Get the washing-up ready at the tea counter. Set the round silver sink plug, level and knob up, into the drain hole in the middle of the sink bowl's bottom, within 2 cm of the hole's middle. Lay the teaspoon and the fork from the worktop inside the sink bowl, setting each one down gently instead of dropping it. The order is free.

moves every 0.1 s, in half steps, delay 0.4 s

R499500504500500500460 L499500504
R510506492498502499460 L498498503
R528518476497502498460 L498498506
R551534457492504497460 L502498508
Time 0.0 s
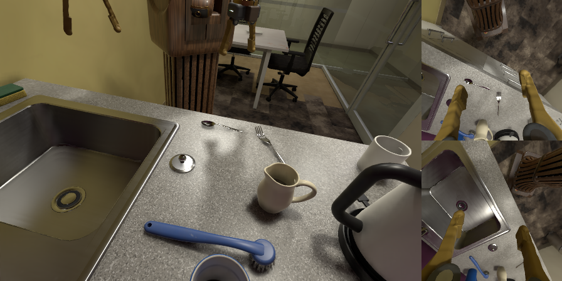C540 R426542398501600500585499553100e463442449 L524553421500600500585500553100e570481480

R570546443491506496479e537548453 L507498512
R580552436489506495500 L509498516
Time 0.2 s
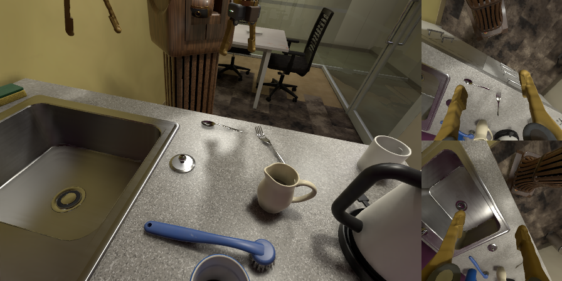C540 R426542398501600500585499553081e463442449 L524553421500600500585500553100e570481480

R584554433487508494500 L510498521
R583556431487508494500 L511498522
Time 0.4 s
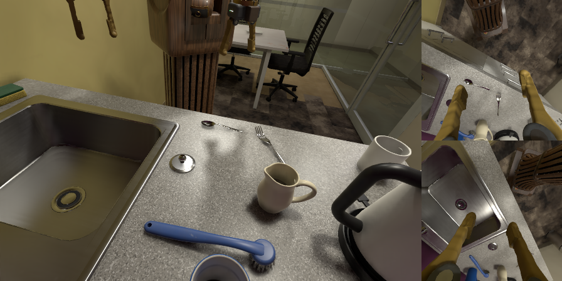C540 R429544396501600499585499552050e464443448 L524553421500600500585500553100e570481480

R586556430487508494500e539568446 L513500523
R587556429487506494500 L515500525
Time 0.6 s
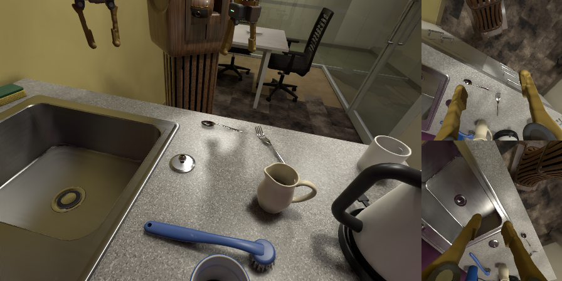C540 R435548390502600497586500551040e466445446 L525553422500600500585500553100e571481481

R586556430486508493500 L514500526
R586556430486508493500 L514498526
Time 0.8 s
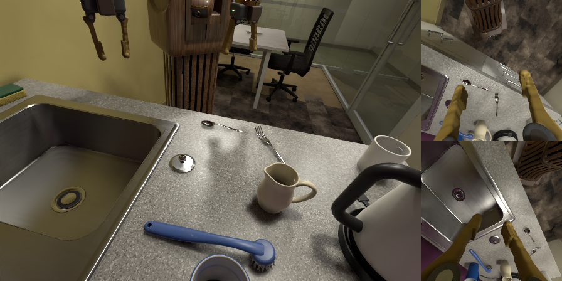C540 R443553384503600493587500549040e468449443 L526553423500600500585500553100e572480482

R586556430486508493500 L514498526
R586556430488506492500 L515498525
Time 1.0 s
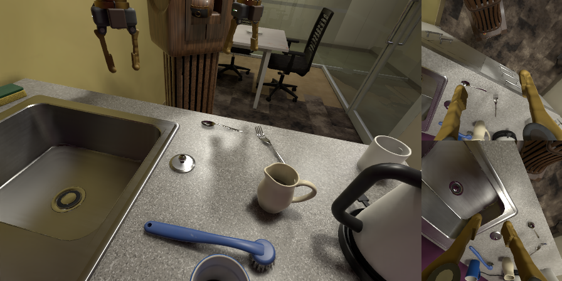C540 R450558378505599490588501547040e471453440 L528553425500600500585500553100e574480483

R586556430488506492500e531598454 L513498523
R584554433487506494500e528600456 L511498519
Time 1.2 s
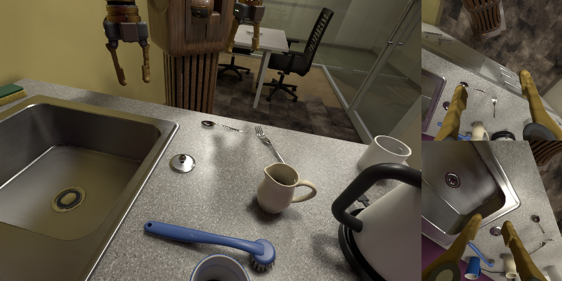C540 R458563371506599486589501545040e474457437 L529553427500600500585500553100e576480484

R579550437487508494500 L509498518
R569544445487506494500 L507498514
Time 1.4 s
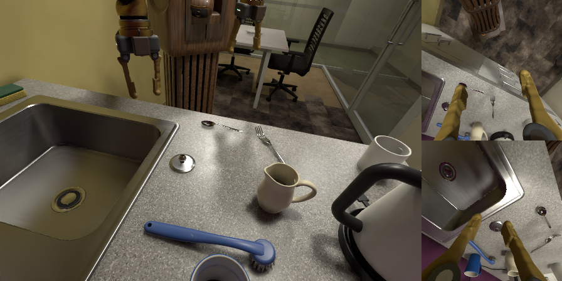C540 R467569363508598482591501542040e478465433 L531553430500600500585500553100e579479487

R559536453489506495500 L504498512
R539526468
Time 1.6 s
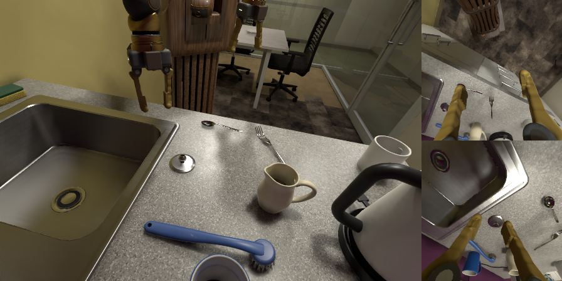C540 R475574357509597479591500541040e480471430 L532553431500600500585500553100e580479488

R520512485 L498498506
hold
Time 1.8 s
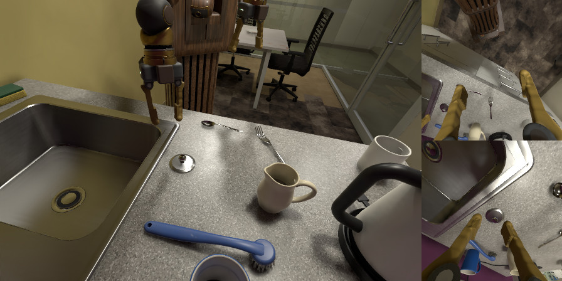C540 R481579352510597476592500538040e482477428 L533553432500600500585500553100e581479489

hold
hold
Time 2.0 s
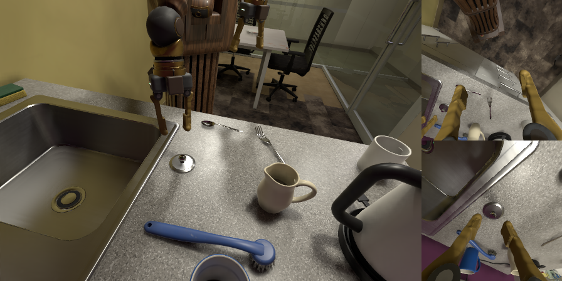C540 R485581349510596474593500538040e483480427 L533553433500600500585500553100e581479489

hold
hold
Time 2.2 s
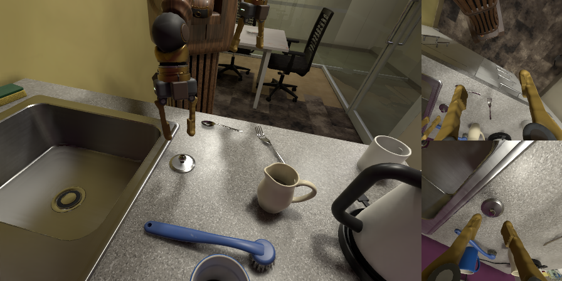C540 R487582347510596473593500537040e484483427 L534553433500600500585500553100e582479489

hold
R493496503 L494498506
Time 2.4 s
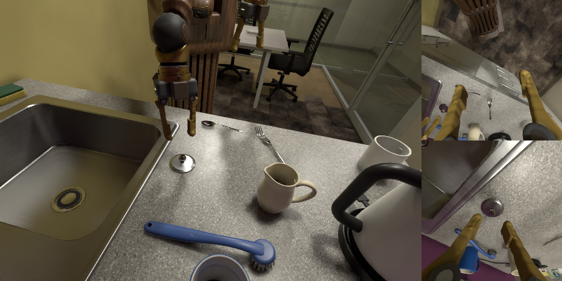C540 R487582347510596473593500537040e484483427 L534553433500600500585500553100e582479489

hold
hold
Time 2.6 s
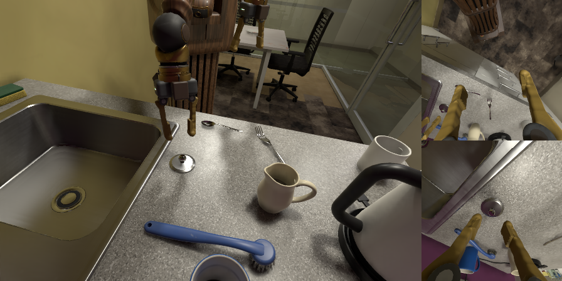C540 R487582347510596473593500537040e484483427 L534553433500600500585500553100e582479489

R497496505
R497496505
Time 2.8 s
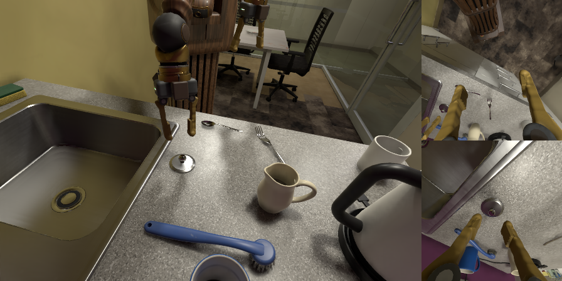C540 R487582347510596473593500537040e484483427 L534553433500600500585500553100e582479489

hold
R498504503 L498498503
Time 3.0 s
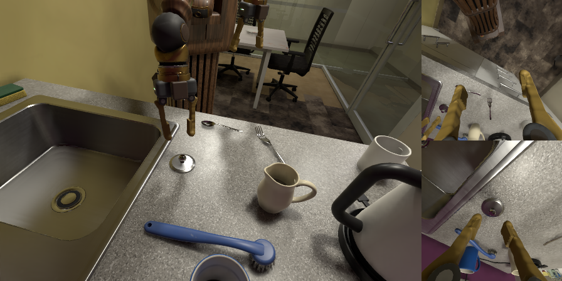C540 R486582347510596473593500537040e484483427 L533553433500600500585500553100e582479489

R501528496
R505554489
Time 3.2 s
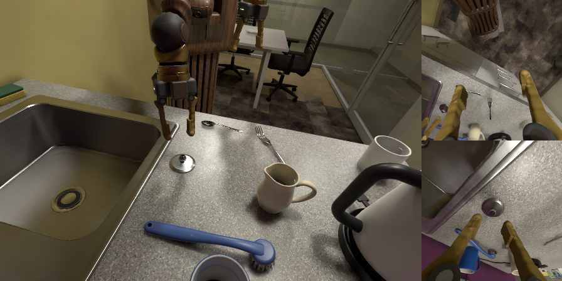C540 R486582347510596473593500537040e484482427 L533553433500600500585500553100e581479489

R507568483
R507566483
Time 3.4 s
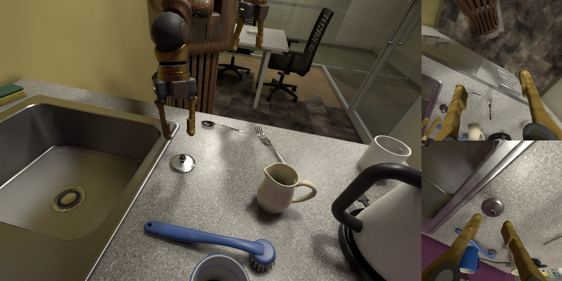C540 R486582347510596473593500537040e484482427 L533553433500600500585500553100e581479489

R506554487
R503540492
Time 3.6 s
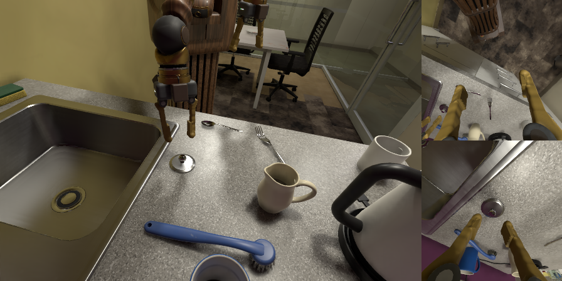C540 R487586346510596473593500537040e484486425 L533553433500600500585500553100e582479489

R499522497
hold
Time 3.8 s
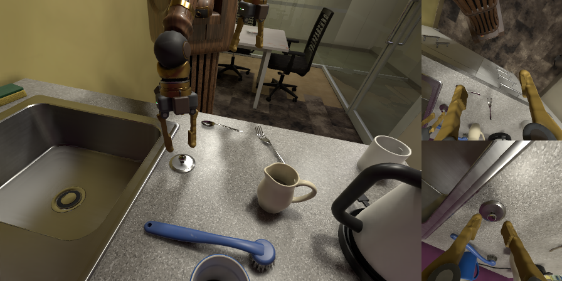C540 R488591344510596473593500537040e484489424 L533553433500600500585500553100e582479489

hold
hold
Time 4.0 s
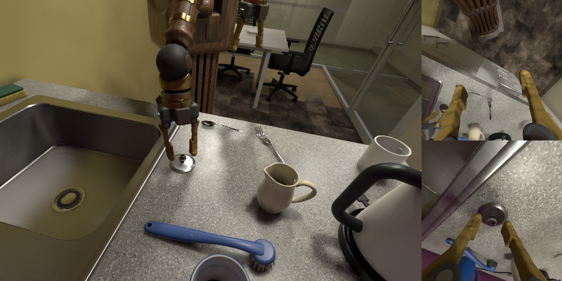C540 R489596343510596473593500537040e483494422 L533553433500600500585500553100e582479489

hold
hold
